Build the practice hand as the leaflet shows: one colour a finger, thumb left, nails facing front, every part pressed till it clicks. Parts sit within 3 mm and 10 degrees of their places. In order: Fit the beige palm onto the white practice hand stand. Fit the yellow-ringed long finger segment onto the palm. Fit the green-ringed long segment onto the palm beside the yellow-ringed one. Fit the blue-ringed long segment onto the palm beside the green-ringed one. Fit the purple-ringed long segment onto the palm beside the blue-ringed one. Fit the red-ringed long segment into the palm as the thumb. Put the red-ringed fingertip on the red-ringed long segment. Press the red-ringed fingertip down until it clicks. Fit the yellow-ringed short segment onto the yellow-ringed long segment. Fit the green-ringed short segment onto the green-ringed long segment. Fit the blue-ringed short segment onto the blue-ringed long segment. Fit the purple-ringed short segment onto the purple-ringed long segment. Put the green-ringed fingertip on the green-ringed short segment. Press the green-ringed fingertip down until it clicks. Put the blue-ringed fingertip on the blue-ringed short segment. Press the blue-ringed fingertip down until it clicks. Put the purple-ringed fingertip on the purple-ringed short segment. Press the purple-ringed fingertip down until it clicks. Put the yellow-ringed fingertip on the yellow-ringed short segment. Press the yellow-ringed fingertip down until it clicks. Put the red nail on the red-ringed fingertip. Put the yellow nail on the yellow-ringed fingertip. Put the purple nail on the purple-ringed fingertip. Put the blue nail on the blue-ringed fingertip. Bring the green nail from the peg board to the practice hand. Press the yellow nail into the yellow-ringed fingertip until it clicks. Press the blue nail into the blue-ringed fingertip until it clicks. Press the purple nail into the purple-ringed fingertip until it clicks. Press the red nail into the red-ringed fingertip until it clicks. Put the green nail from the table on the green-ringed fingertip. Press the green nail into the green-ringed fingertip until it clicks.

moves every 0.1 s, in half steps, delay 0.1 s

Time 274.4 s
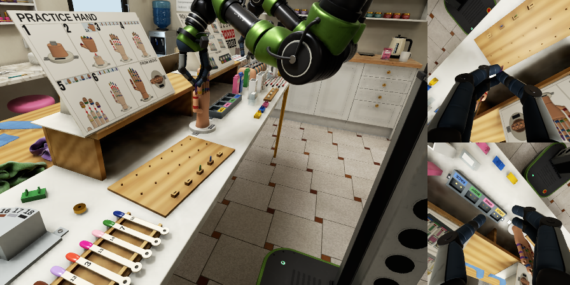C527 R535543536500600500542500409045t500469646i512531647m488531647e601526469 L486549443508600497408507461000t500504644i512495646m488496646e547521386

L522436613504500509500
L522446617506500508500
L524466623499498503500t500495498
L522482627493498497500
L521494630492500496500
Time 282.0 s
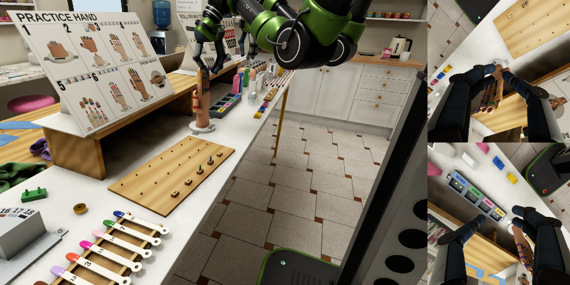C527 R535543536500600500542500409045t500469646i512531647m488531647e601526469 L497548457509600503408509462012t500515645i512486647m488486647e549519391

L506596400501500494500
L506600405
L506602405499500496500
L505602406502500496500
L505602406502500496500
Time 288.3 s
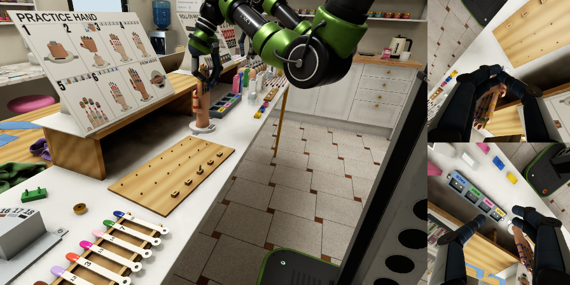C527 R535543536500600500542500409045t500469646i512531647m488531647e601526469 L496550450517598513409521465000t500505644i512495646m488497645e550522383

L492428604
L493452615506500498500
L493476623
L494492624504500499500
L494502610504502499500
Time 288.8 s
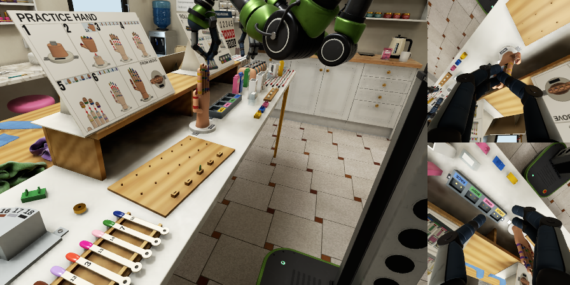C527 R535543536500600500542500409045t500469646i512531647m488531647e601526469 L494535474518597518409523466000t500505644i512495646m488497645e541511403

L495510587
L497518550
L499522520
L501520502
L501512497
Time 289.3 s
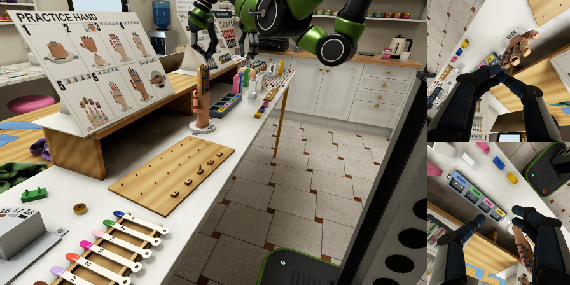C527 R535543536500600500542500409045t500469646i512531647m488531647e601526469 L493538492519596518409524467000t500505644i512495646m488497645e538502414

L501508497
L501504497
L501504497
hold
hold
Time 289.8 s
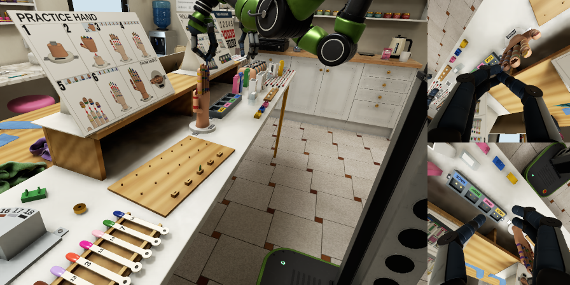C527 R535543536500600500542500409045t500469646i512531647m488531647e601526469 L493540493519596519409524467000t500505644i512495646m488497645e538503413

hold
hold
hold
L502498496
L501498494
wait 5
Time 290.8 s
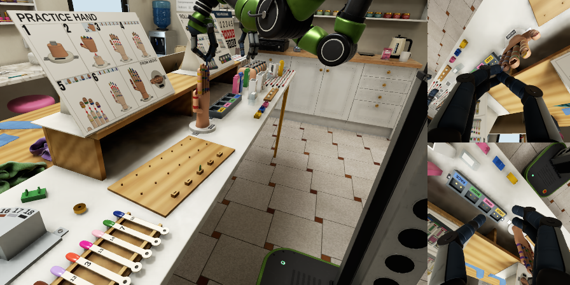C527 R535543536500600500542500409045t500469646i512531647m488531647e601526469 L493541492519596519409524467000t500505644i512495646m488497645e538503413

hold
L501500497502498499500
L498502497502498496500
L495504496
L495504496
L498504497502500499500
L499502496
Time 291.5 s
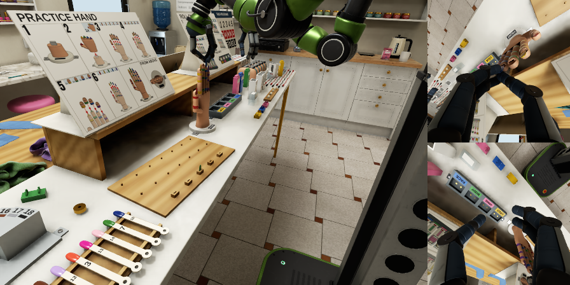C527 R535543536500600500542500409045t500469646i512531647m488531647e601526469 L492542492521596520410526467000t500505644i512495646m488497645e538503413

L499502496
hold
L502502496497500502500
L503502498493500504500
L506502501490500507500
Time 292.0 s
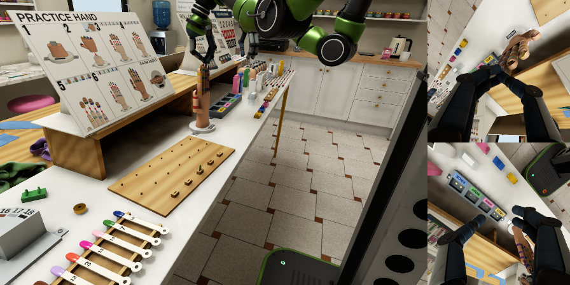C527 R535543536500600500542500409045t500469646i512531647m488531647e601526469 L492542492520596519409525466000t500505644i512495646m488497645e538503413

L504502502488500508500
Lt500495498i500508496
L503500498
L502498496
hold
